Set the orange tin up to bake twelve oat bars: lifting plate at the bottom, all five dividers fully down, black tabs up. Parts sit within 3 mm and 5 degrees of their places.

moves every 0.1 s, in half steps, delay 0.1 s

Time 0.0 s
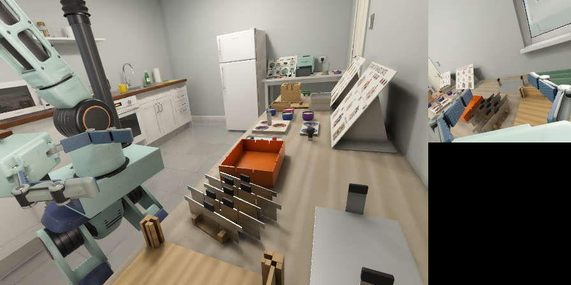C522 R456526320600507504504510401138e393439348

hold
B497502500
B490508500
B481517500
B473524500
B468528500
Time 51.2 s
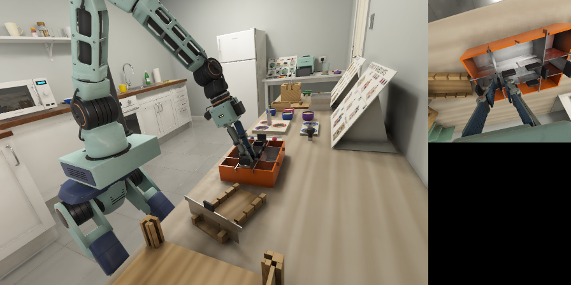C522 R515570396534593484543500590024e433441395

R497440495
R491420487500502502500
R479428467500506502500
R463458436500510500500
R450484414500514500500
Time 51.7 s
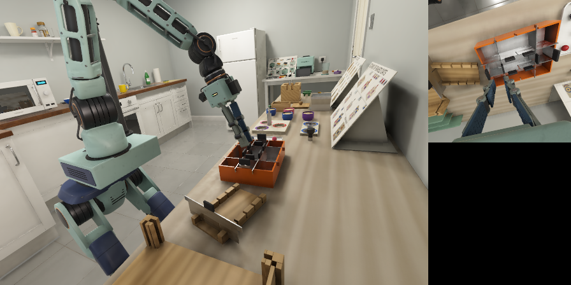C522 R512553391533593483546500589024e420436398

R447498407500516500500
R447500409500516500500
R445500409500516500500
R445500407500516500500
R447502409500516502500
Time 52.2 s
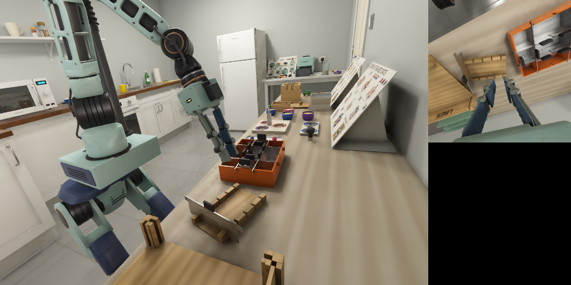C522 R497552365531593479559499581024e410434402

R448502411498516502500e487500486
R448504414498516500500e488502480
R457514429498514500500e493504477
R475524454500508500500e503506473
R487522478500504500500
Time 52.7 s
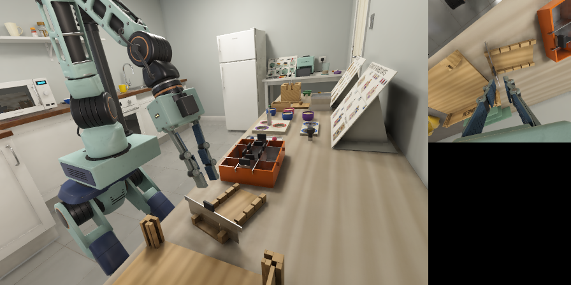C522 R484555344527593475569499572024e407434398

R494510491
R498502498
hold
hold
R500518502498500502500
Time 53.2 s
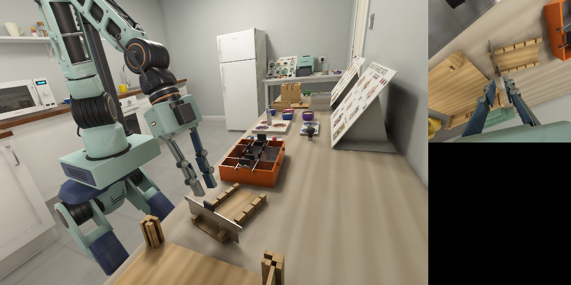C522 R483557342527593475570499572024e407435395

R502536502
R502544502
R500542500
R500536500
R500528500
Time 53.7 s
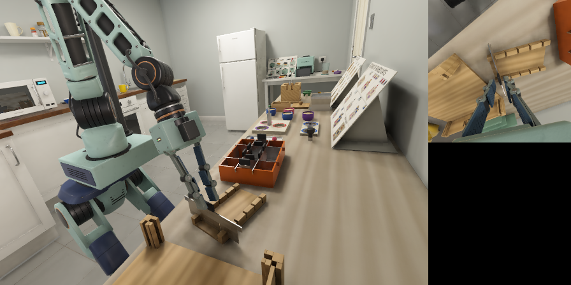C522 R483567342526593474570500572024e412437389

R500516500
R500506500
hold
hold
R500500500498500500476
hold
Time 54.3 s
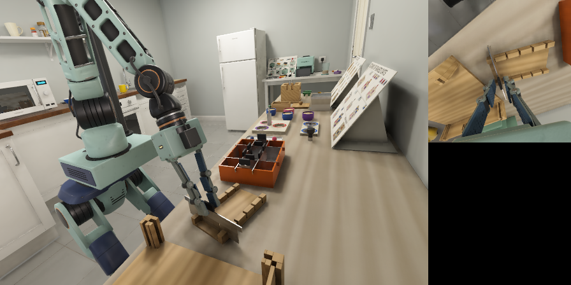C522 R483570342526593474570500572024e415438387

hold
hold
hold
hold
R500496500
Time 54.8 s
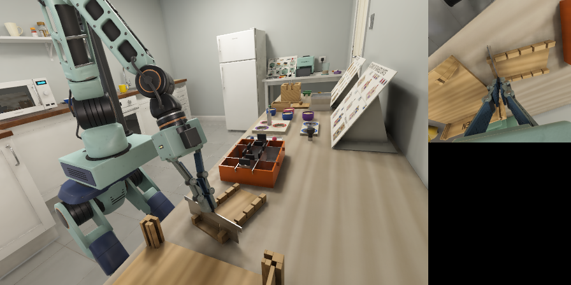C522 R483570342526593473570501572005e415438388

R500478500
R500456500
R500430500
R501414504
R509408516502498500500
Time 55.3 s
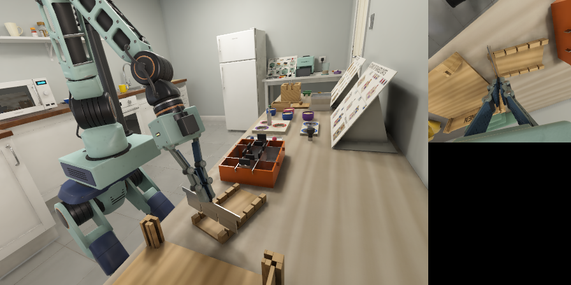C522 R483561342526593473570501572005e410435393

R519418535502496502500
R534450560500492502500
R547480582500488500500
R551498592500486498500
R553500593502486498500
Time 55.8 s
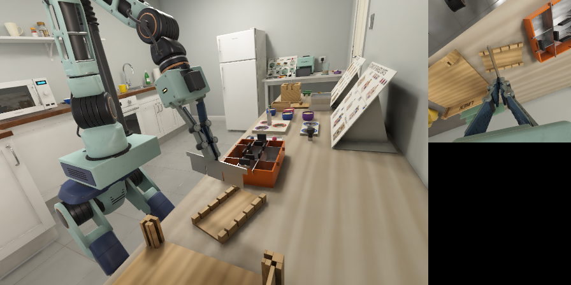C522 R490544354527593475566501575005e405433408

R553500593502486500500
R553502591502488500500
R553502593500488500500
R551502594500486500500e526506468
R551500594502486498500e532508465
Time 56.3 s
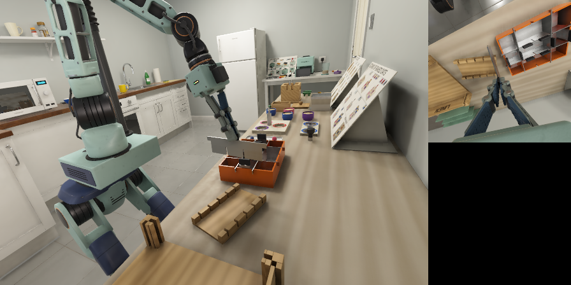C522 R504544380530593478556501583005e409433406

R551500592502486498500e541510469
R550506588502488500500e550514474
R545512581502488500500e553518477
R532522557
R519528533502496498500
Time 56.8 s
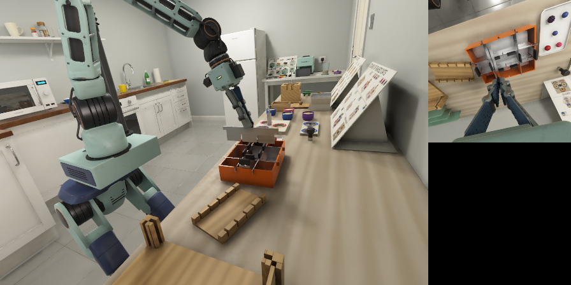C522 R518545404532593482546501589005e421437398

R509520513
R501506504500498500500
hold
hold
R500518498497500495500
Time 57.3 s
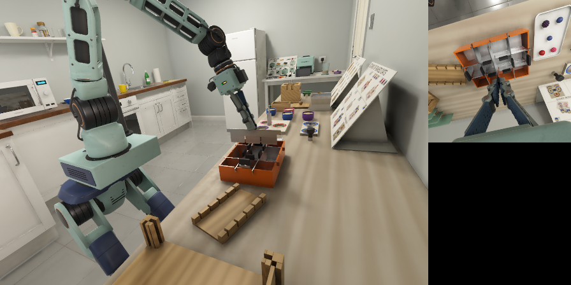C522 R520549409533593483544501590005e426439396

R500536498494500489500
R500542502496498491500
R498540502
R498532500
R500522500
